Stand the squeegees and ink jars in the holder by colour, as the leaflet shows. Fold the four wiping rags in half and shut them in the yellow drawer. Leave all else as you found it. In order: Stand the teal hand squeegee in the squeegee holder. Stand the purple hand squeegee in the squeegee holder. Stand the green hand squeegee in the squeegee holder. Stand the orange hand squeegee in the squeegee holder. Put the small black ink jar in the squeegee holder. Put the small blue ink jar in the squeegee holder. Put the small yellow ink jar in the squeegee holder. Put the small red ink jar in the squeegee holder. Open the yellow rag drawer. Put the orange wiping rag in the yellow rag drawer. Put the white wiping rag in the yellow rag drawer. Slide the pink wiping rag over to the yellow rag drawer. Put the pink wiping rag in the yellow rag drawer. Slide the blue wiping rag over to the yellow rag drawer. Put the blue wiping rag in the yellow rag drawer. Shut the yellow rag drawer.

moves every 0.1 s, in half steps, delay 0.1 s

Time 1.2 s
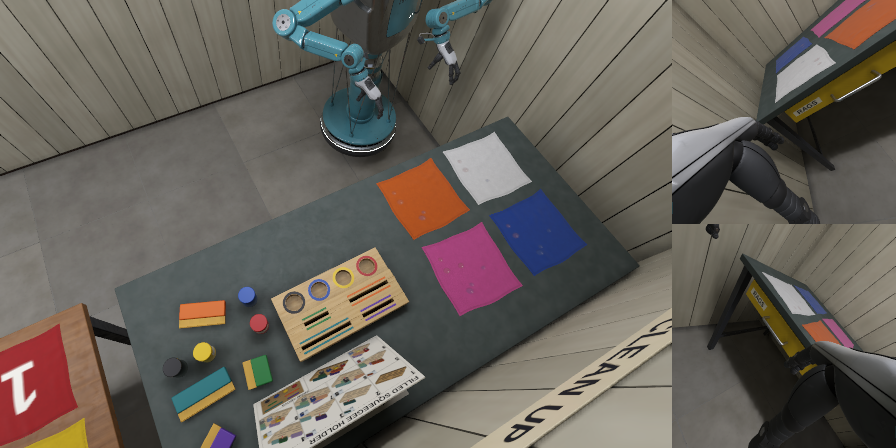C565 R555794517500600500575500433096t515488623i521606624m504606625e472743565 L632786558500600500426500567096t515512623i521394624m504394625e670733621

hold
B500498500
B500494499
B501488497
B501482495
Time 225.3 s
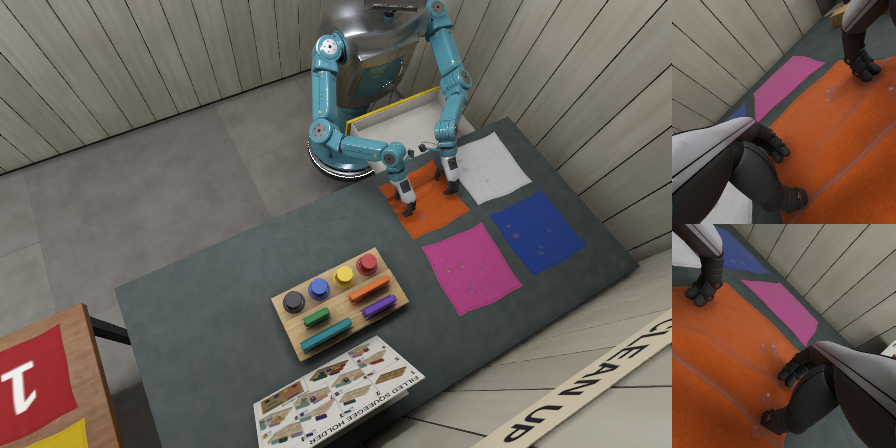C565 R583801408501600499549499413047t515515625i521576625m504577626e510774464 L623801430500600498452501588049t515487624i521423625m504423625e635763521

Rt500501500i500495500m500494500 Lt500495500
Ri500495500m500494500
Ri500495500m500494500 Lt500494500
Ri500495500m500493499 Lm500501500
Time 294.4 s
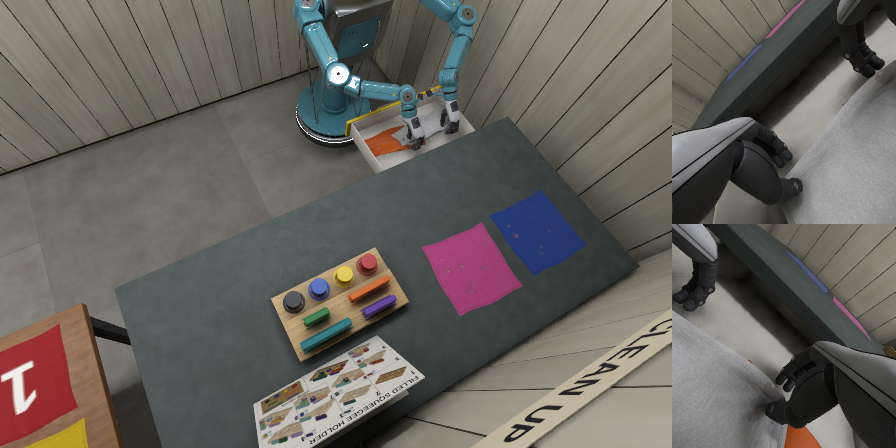C565 R606826498500600500549500413028t515525625i521568625m504568625e521772531 L646828521500600500452500588029t515475624i521431625m504431625e655763612

R508496487m500503500 L505496491
R508496487t500496500i500503500m500503500 L505494491t500504500i500497500m500496500
R508494487m500502500 L505494491
R506492487t500496500i500503500m500503500 L505492491t500503500i500496500m500496500
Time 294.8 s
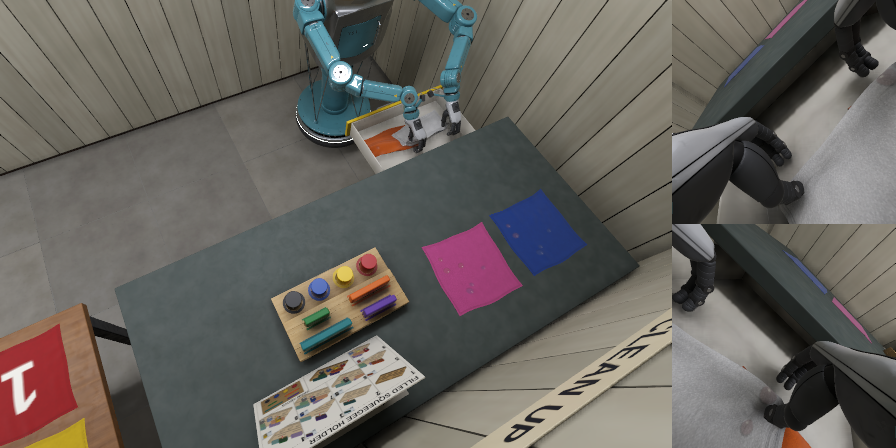C565 R607825495500600500549500413036t515521625i522572625m504572625e523771532 L647827519500600500452500588036t515479624i521428625m504428625e654762611

R506488489 L503488493
R505482495t501496500i500504500m500504500 L501480496t500504500i500496500m500496500
R502476498 L500474498
R498470500t500497500i500504500m500503500 L500468502t500504500i500497500m500497500
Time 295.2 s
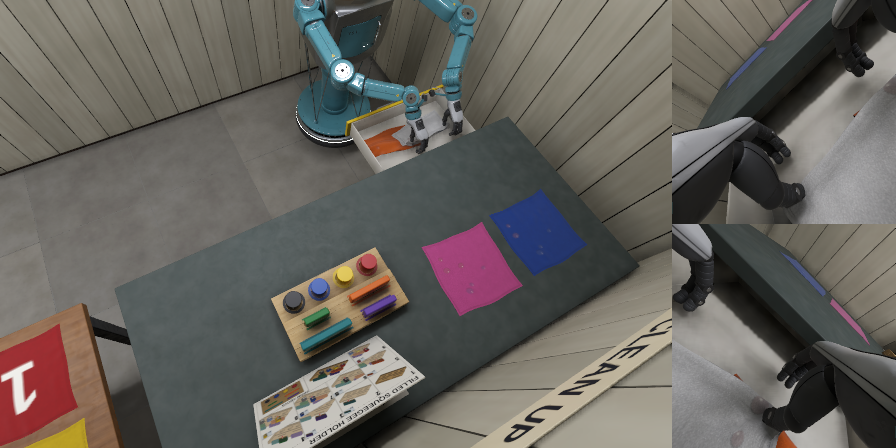C565 R608822493500600500549500413043t515518625i522576625m504576626e525769532 L648823518500600500452500588043t515482624i522424625m504424625e654761610

R499464504t500498500m500502500 L499464504e509476505
R497458509t500498500m500502500 L499456506498498500500t500502500i500498500m500498500
R494452513498500498500m500502500 L498450512498498498500
R493442519495500497500t500498500i500502500m500502500e483476483 L497440517496500499500t500502500i500498500m500498500
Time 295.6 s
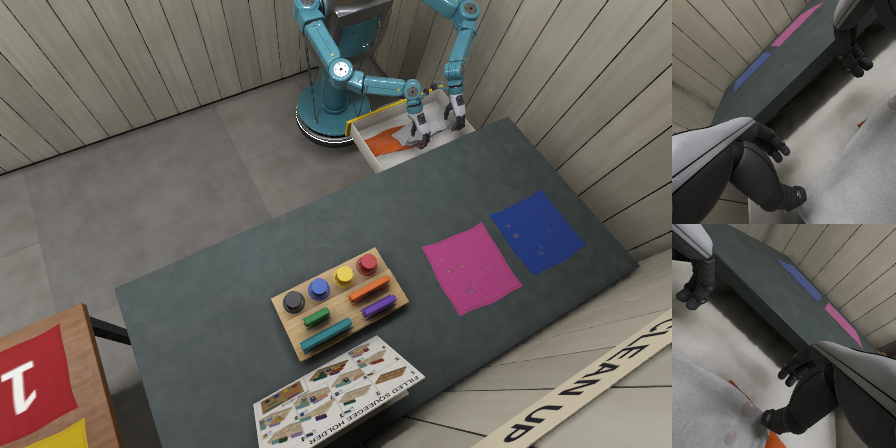C565 R608814494500600500549500413048t515515625i522578625m504579626e524767531 L648815519500600499452501587049t515485624i522422625m504421625e655757611

R492436526495500497500t500498500e483472483 L497432521495500497500
R491430530496500499500t500497500i500502500m500502500 L496426523495500497500t500502500i500498500m500498500
R491430532496500499500t500498500 L496426523495500497500
R492432528495500497500 L496430523496500499500
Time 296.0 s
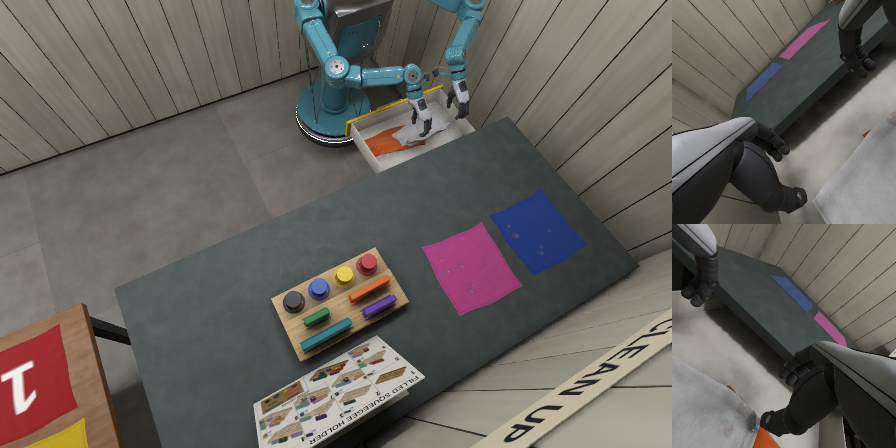C565 R606800500502600496549495413053t515513625i522580625m504581626e520762527 L647800524503600496452505587052t515487624i522420625m504419625e659751616

R492440526495500497500 L495438521496500499500e511468520
R495452519 L497452517496500499500
R496470513498500500500 L500468510
R499486506 L499484504
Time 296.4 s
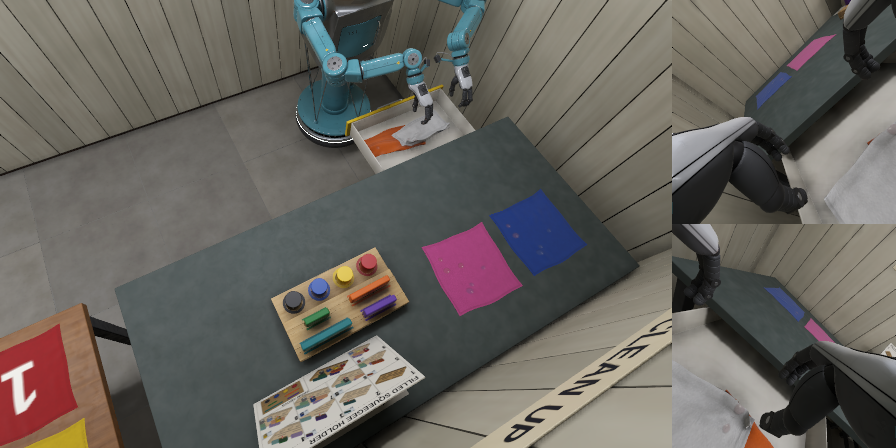C565 R605788504504600493548492413054t515512625i522581625m504581626e519757525 L646788528504600492452509587053t515487624i522419625m504419625e662745620

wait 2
R500500502
hold
R500500500 B503499500
B510495500
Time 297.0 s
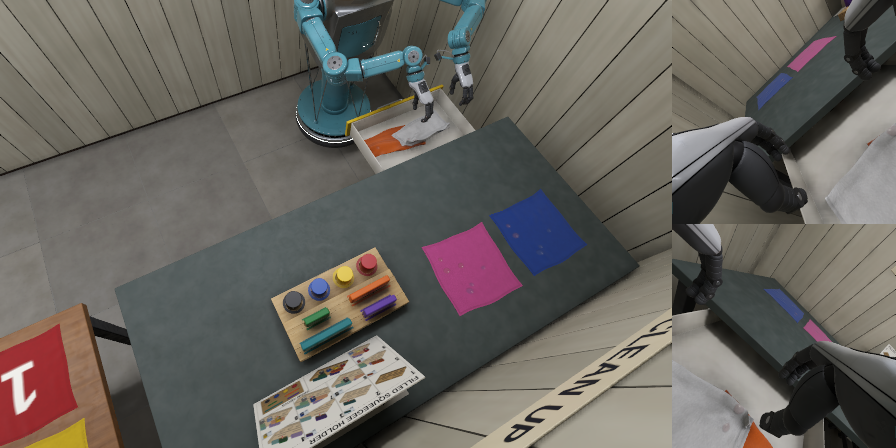C565 R605787505504600492548491413054t515512625i522581625m504581626e519756525 L646787528504600492452509587053t515487624i522419625m504419625e662744621

B519489500
B529482499
B537477499
B544474500
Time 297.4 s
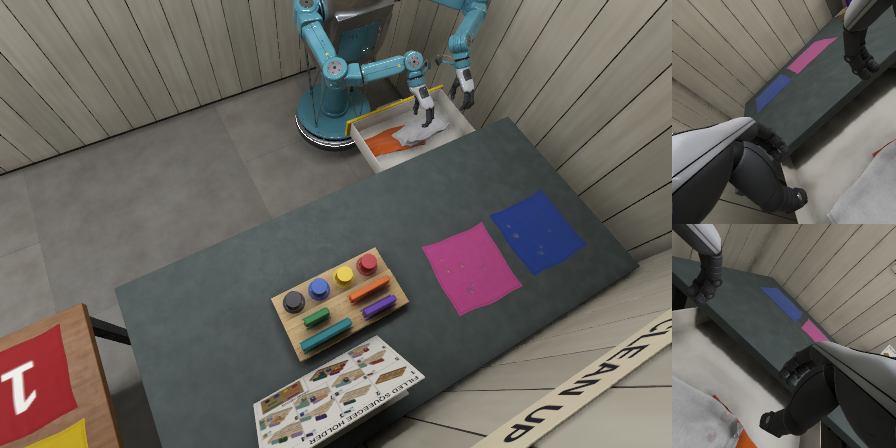C565 R604787496504600492548491413054t515512625i522581625m504581626e519756516 L646787519504600492452509587053t515487624i522419625m504419625e662744612

B550471500
B554468499
B555467499
B554468499
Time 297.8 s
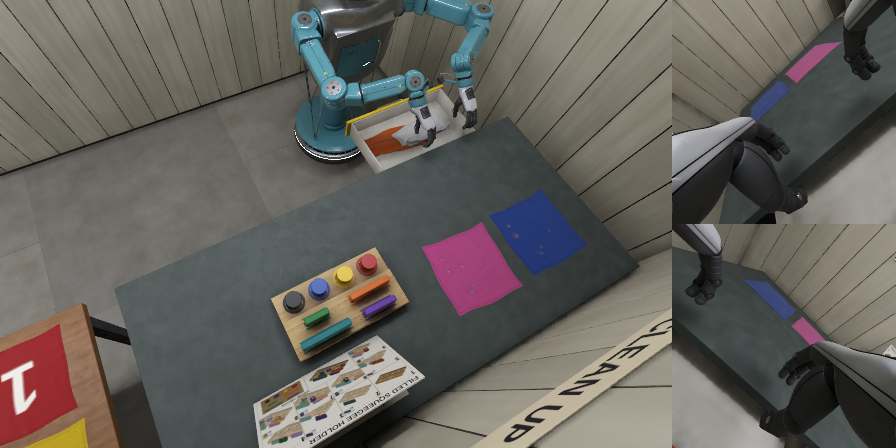C565 R604787471504600492548491413054t515512625i522581625m504581626e518756491 L645787493504600492452509587053t515487624i522419625m504419625e661744586

B552469499
B549471500
B544474500
B536478499
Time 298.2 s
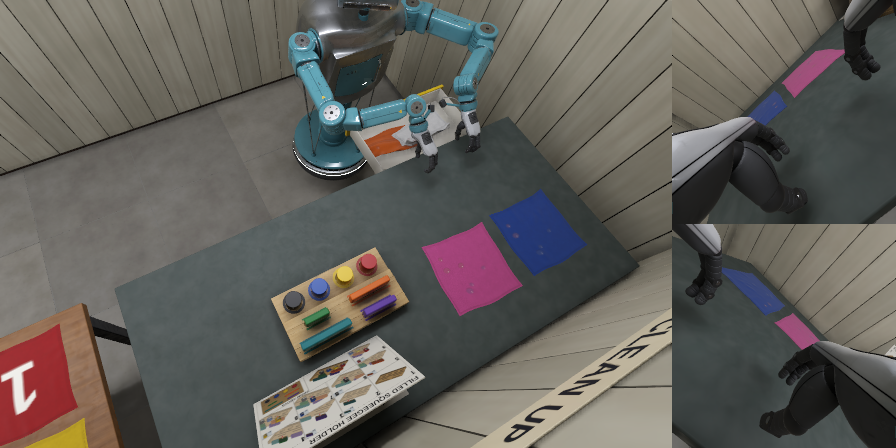C565 R602787443504600493548492413054t515512625i522581625m504581626e516756464 L643787466504600492452509587053t515487624i522419625m504419625e660744559

B528484499
B518489500
B508495500
hold
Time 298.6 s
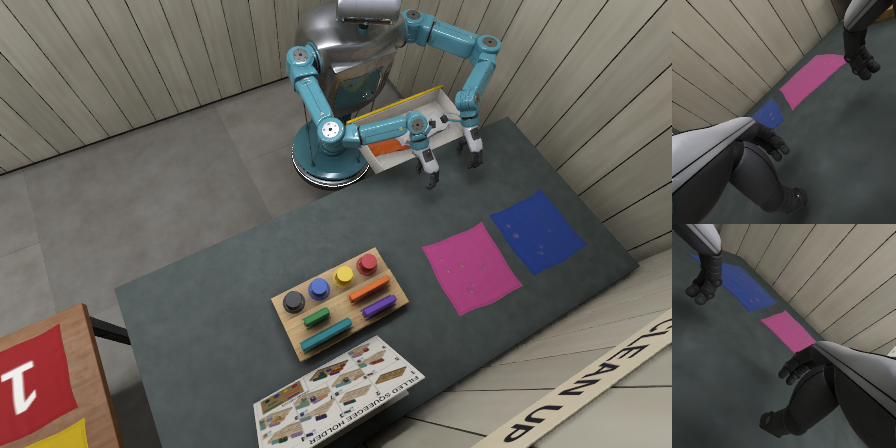C565 R602787427504600493548492413054t515512625i522581625m504581626e516756449 L643787450504600492452508587053t515487624i522419625m504419625e659744543

hold
hold
hold
hold
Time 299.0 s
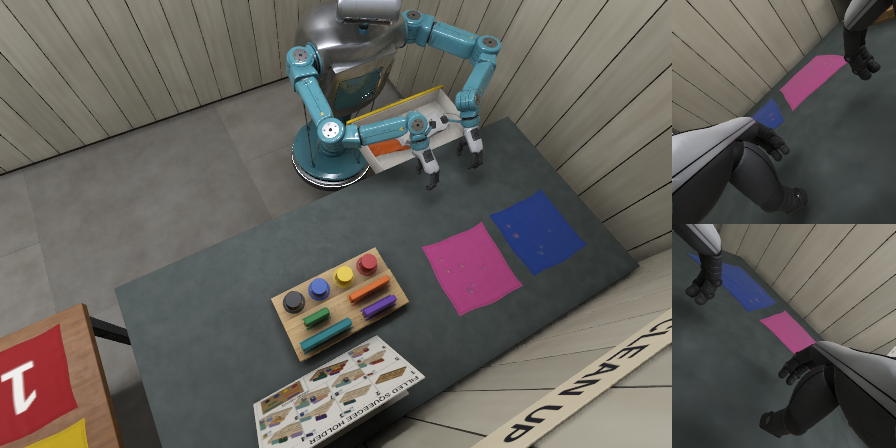C565 R602787428504600492548491413054t515512625i522581625m504581626e516756449 L643787450504600492452509587053t515487624i522419625m504419625e659744543

hold
Lt502500501i500498500
Lt522489501i500485499m500493501
Lt547466491i502465492m500477503
Lt553443473i504449479m500446490
Lt531430457i505454474m501441480
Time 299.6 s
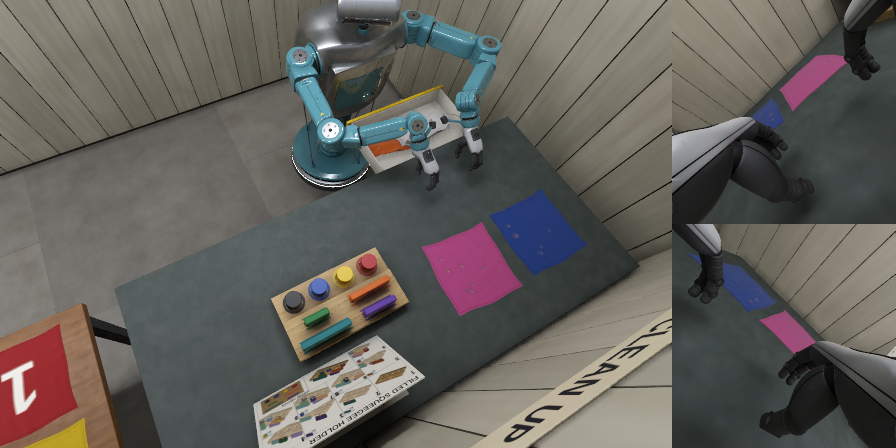C565 R601787427504600492548491413054t515512625i522581625m504581626e516756449 L643787450504600492452509587055t536478625i522404624m504411627e659744543

Lt497436456m501455476
Lt484460471i502488489
Lt489484488i500495495m500491492
Lt492495499m500496496
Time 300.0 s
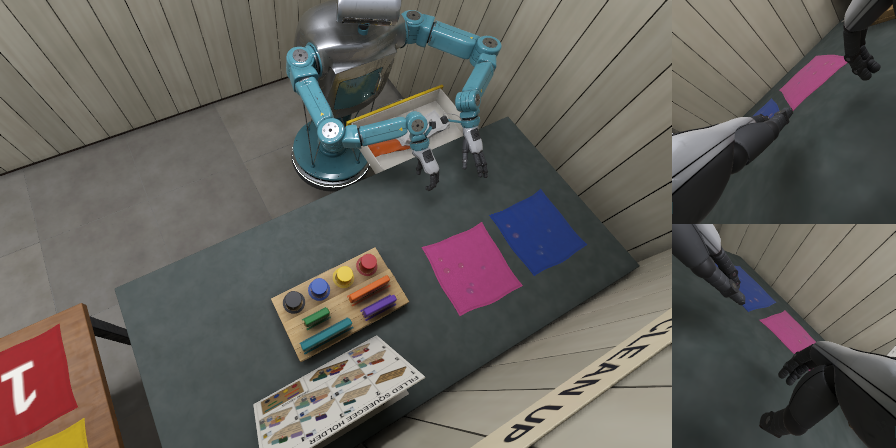C565 R601787427504600492548491413054t515512625i522581625m504581626e516756448 L643787450504600492452509587032t564402577i527359599m504351606e659744543

Rt501500500i500502500 Li500499499
Rt522512500i500515499m500507501
Rt546534490i502535492m500527501 Lt498499499m500501500
Rt553557473i504552479m500552492 Lm500501500
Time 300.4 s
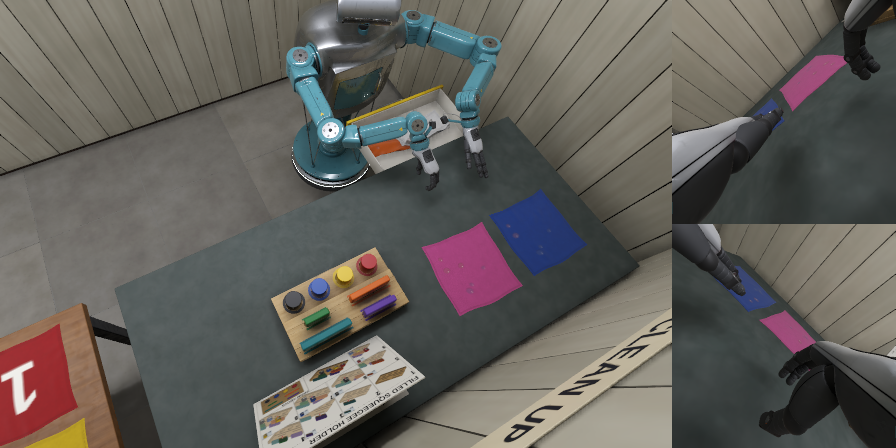C565 R601787427504600492548491413055t519514625i522584625m504582626e516756448 L643787450504600492452509587029t557397575i527357597m504349606e659744543

Rt532569458i505546474m501556483 Lm500501500
Rt496564456m501540480 Lm500495494
Rt483542470
Rt487518487i500505495m500509491
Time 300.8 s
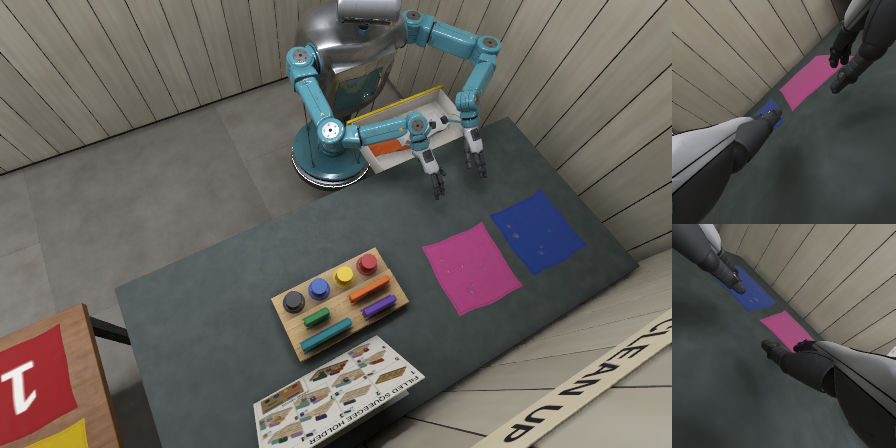C565 R601787427504600492548491413041t572585587i526639602m504642613e516756448 L643787450504600492452509587027t555396574i527357597m504353609e659744543

Rt494505496m500507493
R500502498t496501501 L500500498
R499504492t497501501 L499504492m500501500
R495508483498498498500 L497508482498502498500
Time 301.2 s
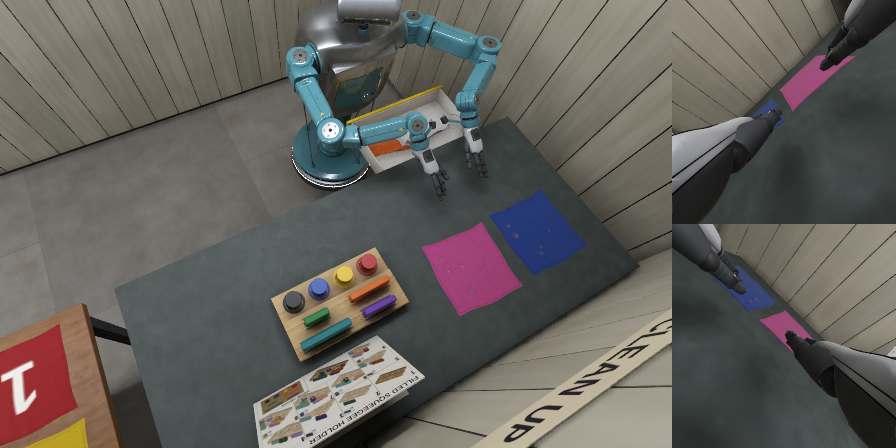C565 R602787427504600492548491413030t557604574i527644597m504652603e516756449 L643787450504600492452509587028t555396574i527357597m504349606e659744543

R491512469495496497500 L495512468496504499500m500497496
R489518455495494497500 L493518455496506499500
R487524443495492497500t501500500 L492522440493506497500m500494493
R485528436493492495500 L491526433493508495500
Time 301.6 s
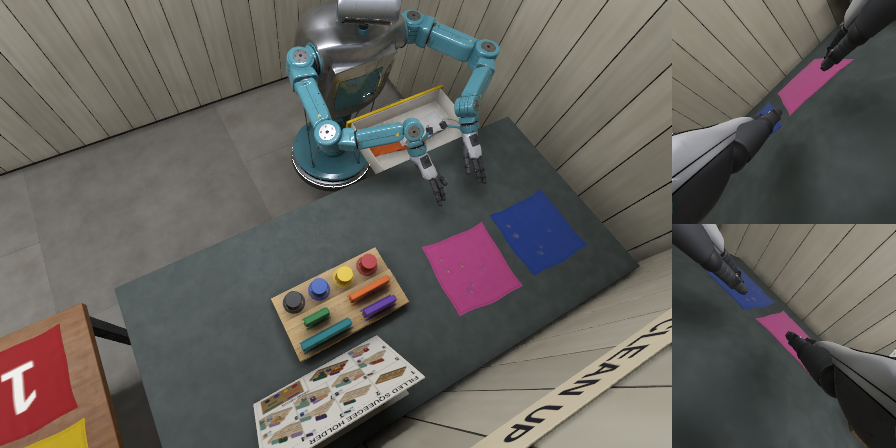C565 R600789421506599490550489414030t556604575i526644597m504653602e512758447 L642789444504599490455511589027t555396574i527357597m504351608e657746538

R485528432491492495500 L488528429491508495500
R485528434491492495500t497501500 L489528431491508495500
R483530434493492495500 L491528431491508495500m500501500
R486528437493492493500 L493528432491508497500e460514456
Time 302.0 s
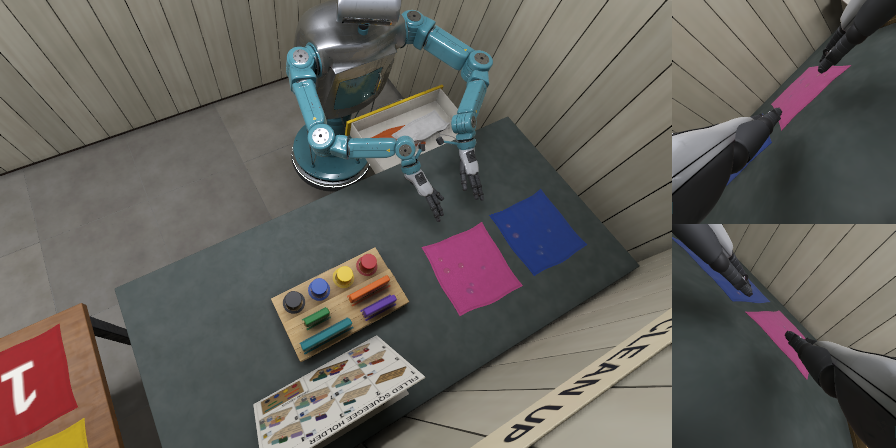C565 R597795407509599485555483418030t557603574i526644597m504653602e507761446 L640795429507599485460517590028t555396574i527357597m504349606e650750528

R491528443495492495500t501500500 L496526440491506497500m500497496
R496528450495494497500 L499526447493506497500
R501526457495496497500 L503528457m500494493
R504526465498496498500t501500500 L508528464496504499500
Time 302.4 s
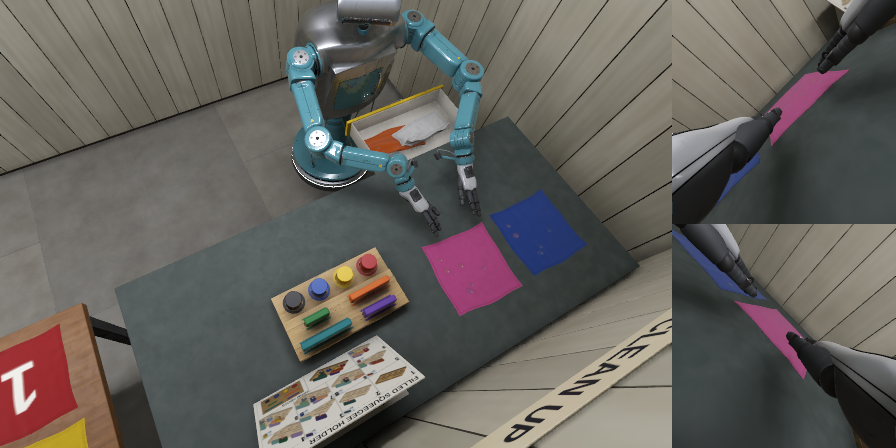C565 R595801394513598482559478422030t556604574i526644597m504653602e505764446 L639801415508598480465522591027t555396574i527357597m504351608e641754519

R503526471498496498500 L509526468
R504524475 L510526474498502498500m500501500
R503522481t497501500 L505524481498502498500m500497496
R502518488t496501500 L504520489
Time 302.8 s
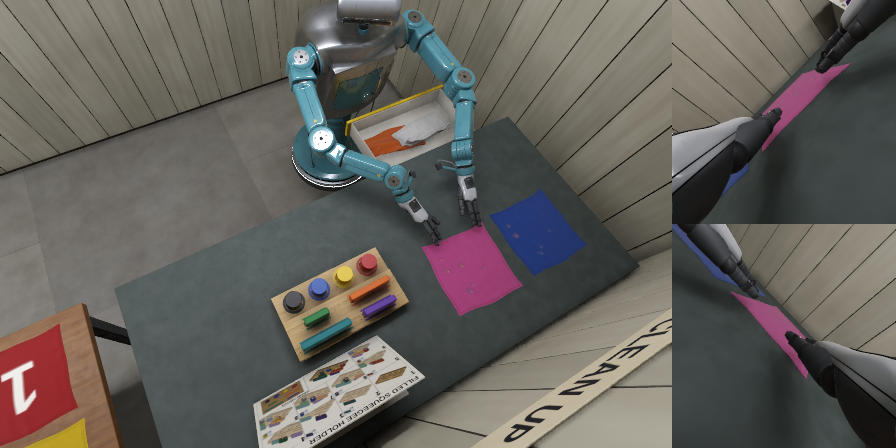C565 R596807388515597481561476424030t557603574i526644597m504653602e508765448 L640807408508597478468523592028t555396574i527357597m504350607e634757514

R501516494t497501500 L503516493
R501512496t502499500 L501512496
R500508498t502499500 L500508498
R500504500 L500504498
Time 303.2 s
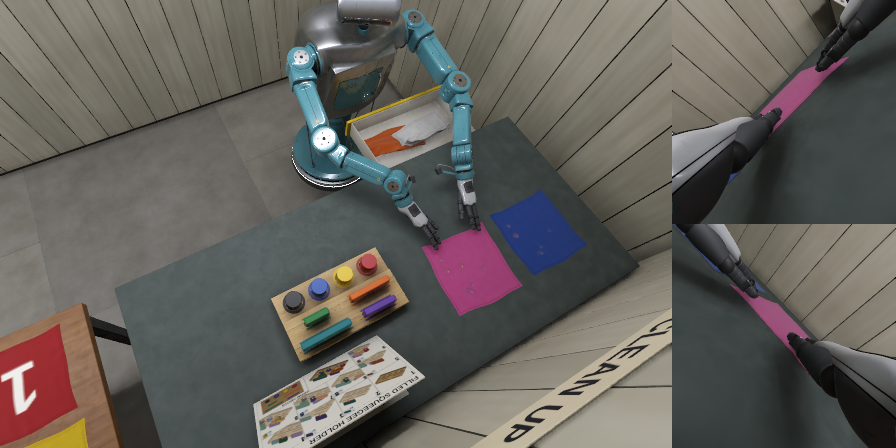C565 R596811386515597481561476424029t554605574i526644597m504653602e510766449 L641810407508597477468524592028t555396574i527357597m504350606e631759512

Lm500501500
Lm500497496
hold
hold
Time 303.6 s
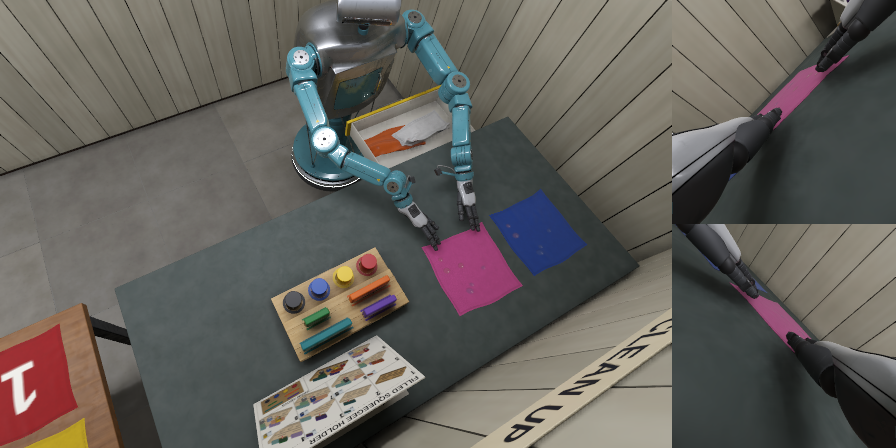C565 R596811386515597481561476424030t555604574i526644597m504653602e511767449 L641811406508597477468524592028t555396574i527357597m504351607e630759512

hold
R500502500 L500502502
R500504500 L500504502
R500504500 L500506502
R500504500 L500506500
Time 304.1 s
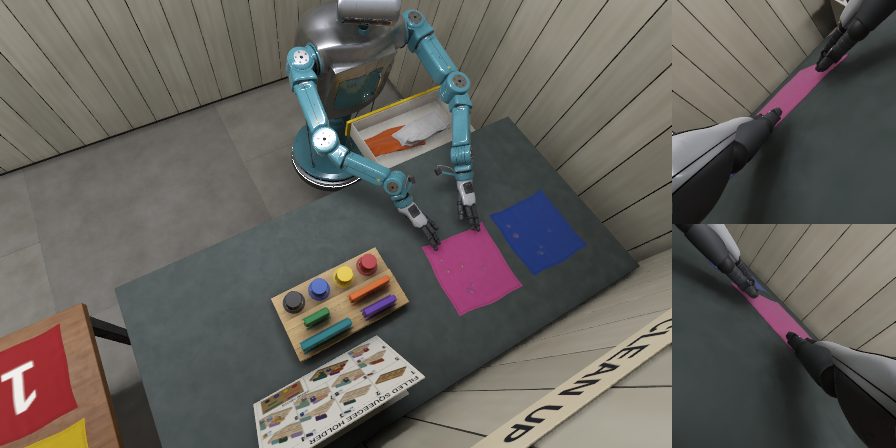C565 R596812386515597481561476424030t555604574i526644597m504653602e511767449 L641811407508597477468524592028t555396574i527357597m504350606e631760512

R498504502 L498506500
R498504502 L498504500
R498504500 L500504502
L500506502m500496495
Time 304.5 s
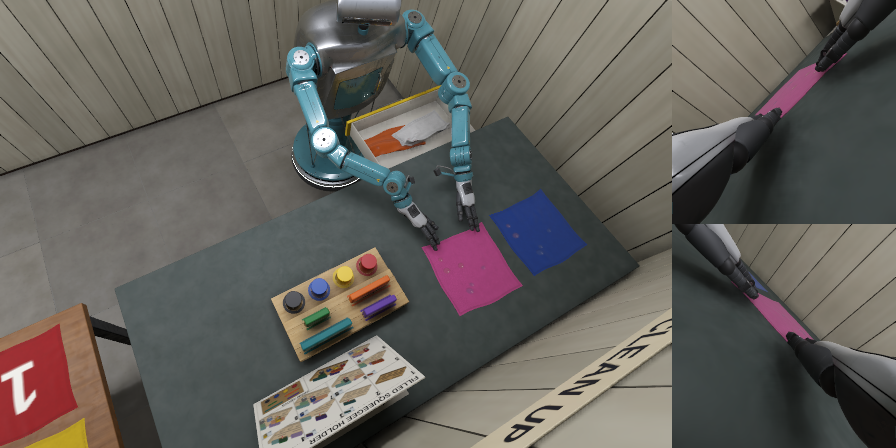C565 R596812386515597481561476424030t555604574i526644597m504653602e510767449 L641812407508597477468525592028t555396574i527357597m504350606e630760512

R500504500 Lm500500498
R500504500 L500506502m500499498
R500504500 Lm500499497
R500504500 L500506502m500499496
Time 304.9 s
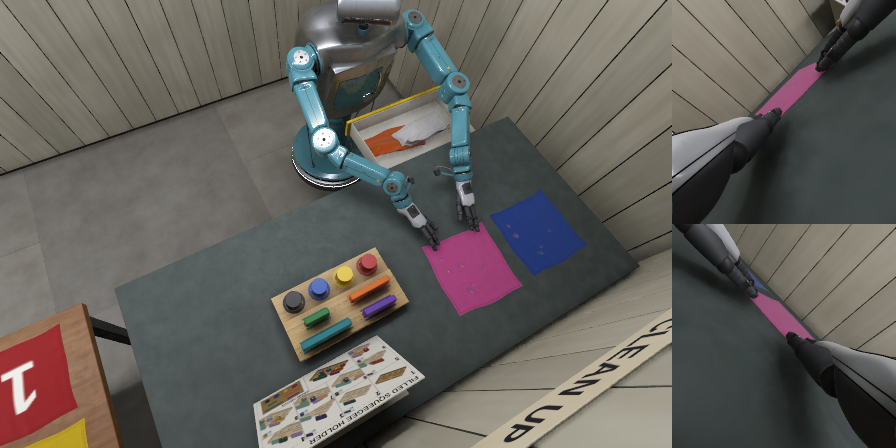C565 R596813386515597481561476424030t555604574i526644597m504653602e510768449 L641813407508597476468525592029t555396574i527357597m505349605e631761512

R498504502 L498504502m500499495
R497504505 L498502502m500497493
R495504507 L497500507m500497494
R493504509 L496502511m500499500
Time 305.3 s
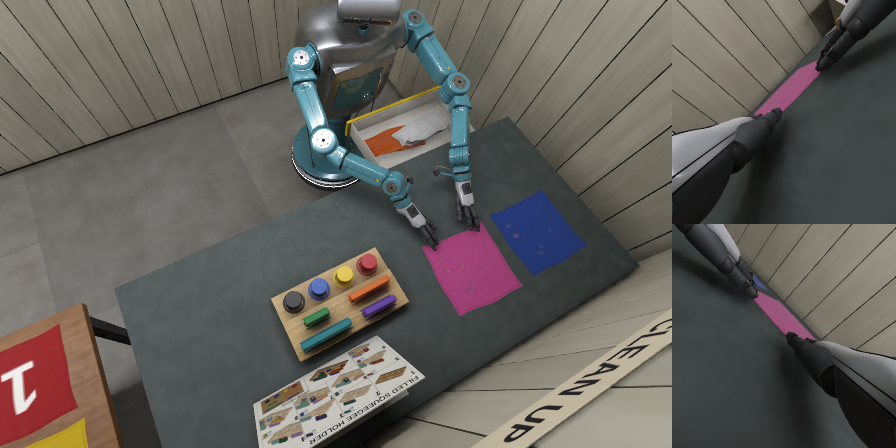C565 R595814387515597481561476424030t555604574i526644597m504654601e510768449 L641814407508597477468525592030t555396574i527357597m505346598e631761513

R494504513 L492504513m500502504
R492504515 L490504516m500503505
R489502518 L489502520m500503504
R487502520m500498503 L487504522m500502504
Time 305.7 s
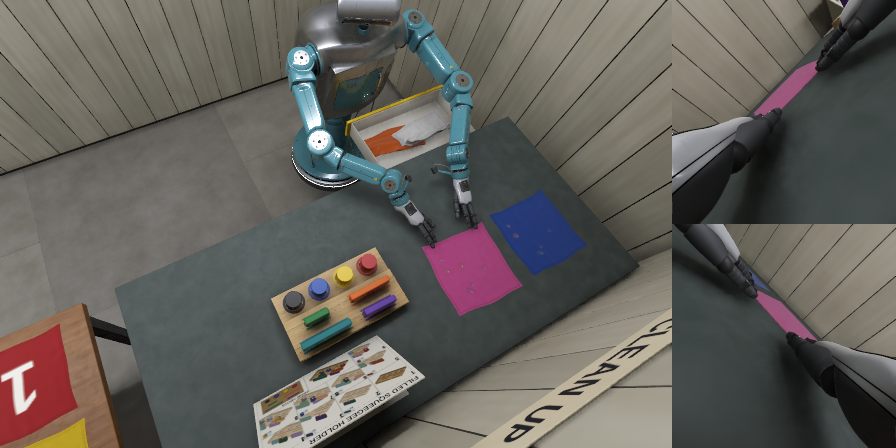C565 R594814389515597481560476424031t555604574i526644597m504655600e506770448 L639814411508597477468525592030t555396574i527357597m504346600e635762515

R488500524 L486506527
R486500527m500497504 L484506529
R484500527m500499502 L483506531
R484500529m500499500 L481502532
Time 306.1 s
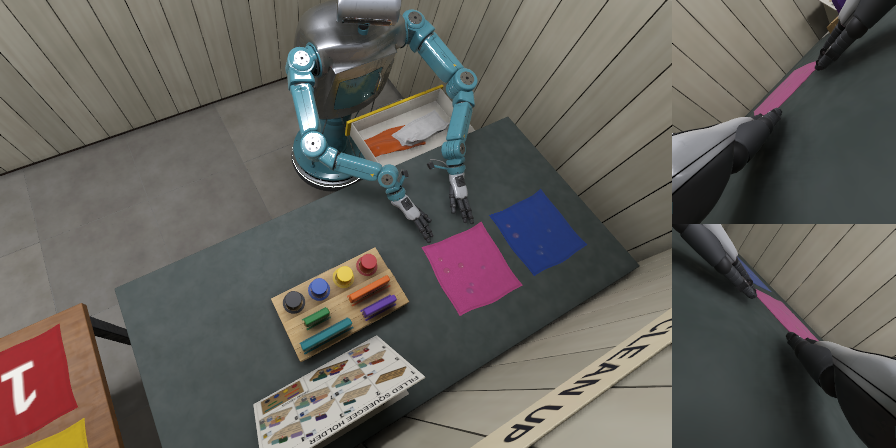C565 R591814395515597481560475424030t555604574i526644597m504654602e501772448 L636815416509597476468525591031t555396574i527356596m504345600e640763520

R482502529m500499501 L483500531
R482502529m500499501 L483500531
R482502529 L483500531
R482502529 L483500531
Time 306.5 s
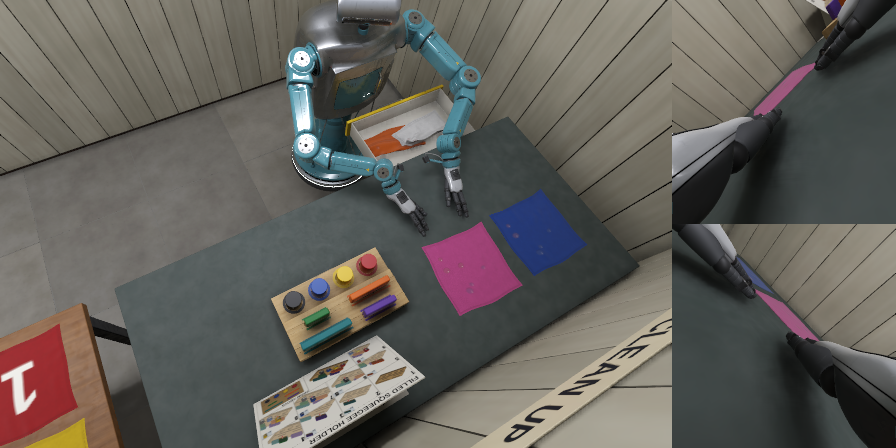C565 R587814401515597480560475424030t555604574i526644597m504653603e495774447 L632815423508597476468525591031t555396574i527356597m504345601e644764525

R484500529 L481500532m500503503
R484500529m500500499 L481502532
R484500529m500500499 L481504532m500503504
R484500529m500500498 L483502531m500504504
